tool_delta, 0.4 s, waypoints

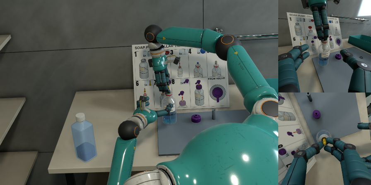R 50 800 1491, 16 98 -10, -31 -5 -95, 1, tips 0 -10 145, 12 12 147, -12 5 144. L 13 816 1396, 46 9 88, 89 0 -46, 83, tips 0 51 145, 12 -50 147, -12 -49 146. Base. Camera 1768, -4 48 88, 100 7 0

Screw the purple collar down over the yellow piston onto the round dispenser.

R500500500500500500547t500476500i500521500m500526502 L500500500499499499501t500501500i500500500m500500500 B500500500
